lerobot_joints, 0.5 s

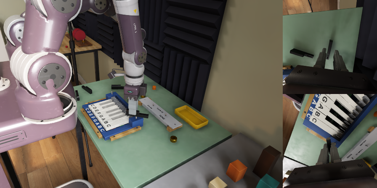R joints -13 19 31 115 -1 14 59, 353 -121 93, 1 0 -100, 70 71 0, 11. L joints 4 57 18 57 0 48 -109, 577 223 60, -1 0 -100, 97 -26 -1, 26. Torso joints 704. Base. Camera 16 -668 541, 48 71 -50, 84 -54 5
{"right_j1.pos": -13.1, "right_j2.pos": 19.1, "right_j3.pos": 31.5, "right_j4.pos": 115.2, "right_j5.pos": -0.8, "right_j6.pos": 13.8, "right_j7.pos": 58.7, "right_grip.pos": 12, "left_j1.pos": 3.8, "left_j2.pos": 56.7, "left_j3.pos": 18.4, "left_j4.pos": 57.3, "left_j5.pos": 0.2, "left_j6.pos": 48.1, "left_j7.pos": -108.8, "left_grip.pos": 28, "t1.pos": 704.0, "forward.pos": 0.0, "left.pos": 0.0, "turn_left.pos": 0.0}

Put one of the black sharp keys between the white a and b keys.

{"right_j1.pos": -26.5, "right_j2.pos": 19.5, "right_j3.pos": 32.9, "right_j4.pos": 115.3, "right_j5.pos": -0.2, "right_j6.pos": 12.3, "right_j7.pos": 29.2, "right_grip.pos": 8, "left_j1.pos": 3.8, "left_j2.pos": 57.7, "left_j3.pos": 18.5, "left_j4.pos": 56.7, "left_j5.pos": -0.1, "left_j6.pos": 47.2, "left_j7.pos": -108.7, "left_grip.pos": 28, "t1.pos": 704.0, "forward.pos": 0.1, "left.pos": 0.0, "turn_left.pos": 0.0}
